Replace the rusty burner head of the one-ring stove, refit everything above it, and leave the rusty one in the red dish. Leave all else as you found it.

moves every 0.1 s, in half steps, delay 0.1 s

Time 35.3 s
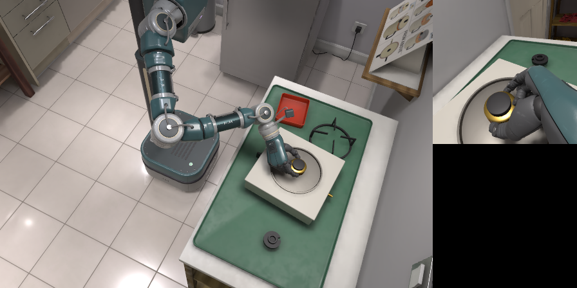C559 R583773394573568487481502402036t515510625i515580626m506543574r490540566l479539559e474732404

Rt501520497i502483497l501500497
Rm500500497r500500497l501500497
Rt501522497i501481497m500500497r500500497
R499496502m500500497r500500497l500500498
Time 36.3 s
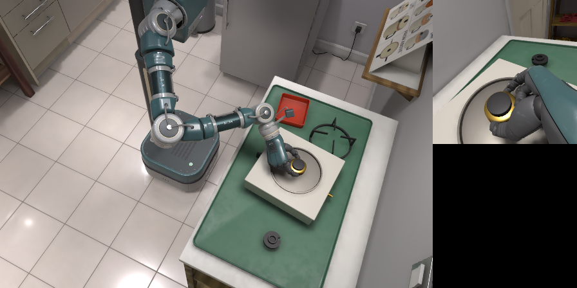C559 R583773395572568487481502402033t515513624i514579625m506543565r490540558l479540553e474732404

R499470502501500498500m500501498r499501499l500501499
R496454501
R492450502e491476490
R486458502499496498500m500501500r500501499l500501499
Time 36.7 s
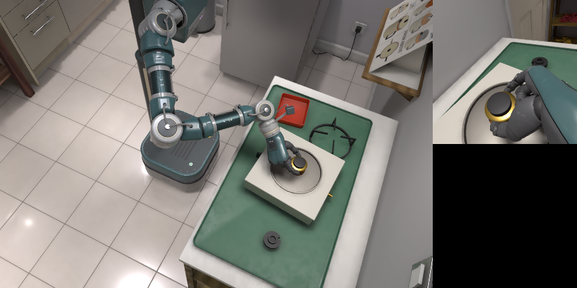C559 R583767394573567487481503402034t514513624i514579625m506544563r490541557l478541551e474731403

R477476498499492496500
R463490493501490496500
R454496491501488496500
R448496491499488498500
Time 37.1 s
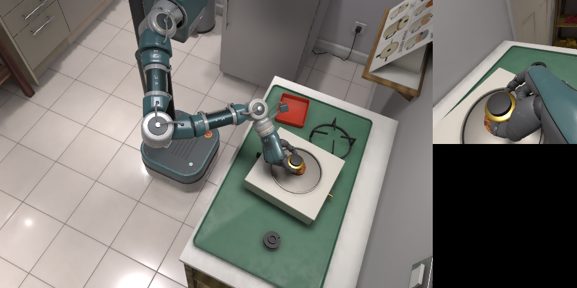C559 R578763393575565491486503401034t514513624i514579625m506545563r490542556l478542551e467726401

R446498491498486499500
R446500489498486501500
R446500489498486501500
R445500487500484500500
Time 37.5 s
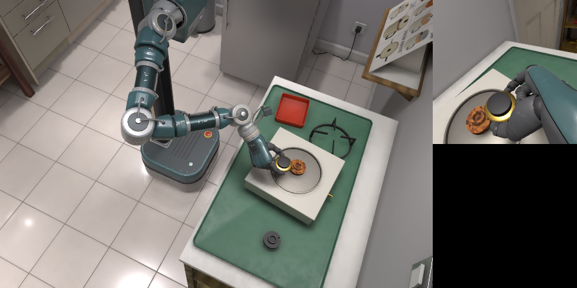C559 R567763391576565498495502400034t514513624i514579625m506545563r490542556l478542551e454720400

R446504489500484500500
R444508490500484500500
R444512490498484501500
R445518487498486501500
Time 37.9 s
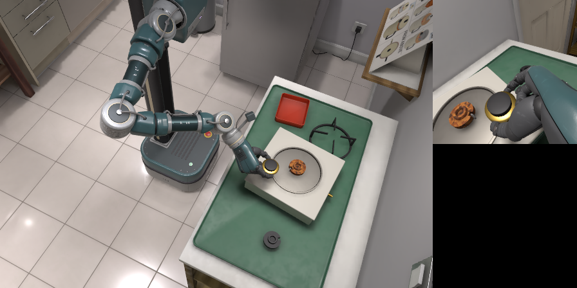C559 R556765389576565506506502400034t514513624i514579625m506545563r490542556l478542551e441712401

R447528489498486501500
R452534490499486502500
R456532491499486502500
R467530494499488504500t503521497r500501500
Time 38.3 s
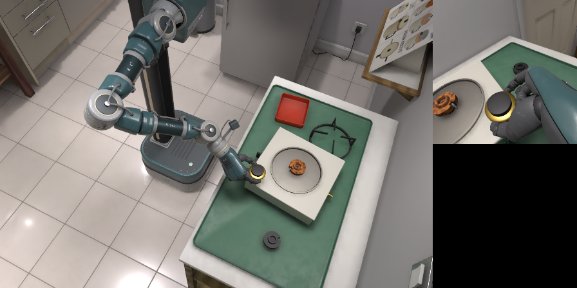C559 R546771386574566513516501401034t514513624i514579625m506545563r490542556l478542551e432705403

R479528497
R489520499499496502500
R494510502
hold
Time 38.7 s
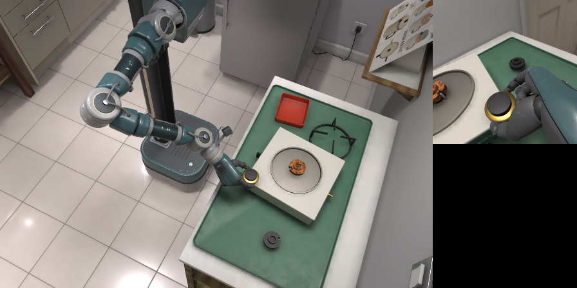C559 R542776385572567516521501402034t515513624i514579625m506545563r490543556l478542551e430703404

hold
hold
R501502502501500496500
R501508504502500493500
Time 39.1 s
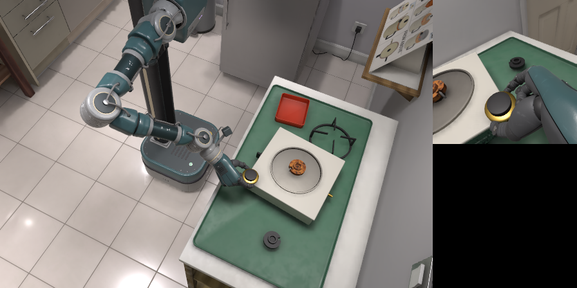C559 R542776385572567516521501402034t515513624i514579625m506545563r490543556l478542551e430703404

R499514504
R499512504
hold
hold
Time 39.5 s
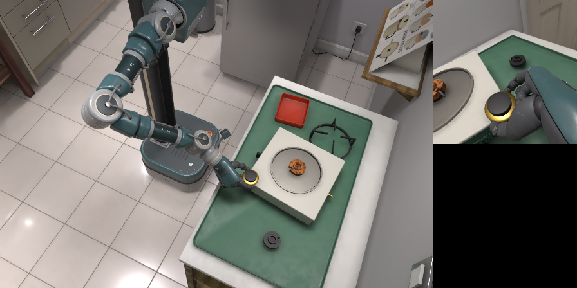C559 R542779386574565517521502402034t515513624i514579625m506545563r490543556l478542551e431704403

R499498502
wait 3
Rt502516498i502486498
R501496502t501505500i501495500
Rt500499500i500501500
Rt500499500i500501500
Rt500498500i500502500
